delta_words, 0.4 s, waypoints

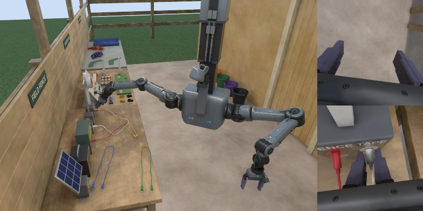R -591 1060 1836, -62 79 4, -20 -21 96, 19. L 555 1104 925, -11 99 -11, -99 -11 2, 94. Base. Camera 1127, 0 50 87, 100 0 0

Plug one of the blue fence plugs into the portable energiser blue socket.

R right 5 up 4 away 2 tipaway 0 open 9 L right 1
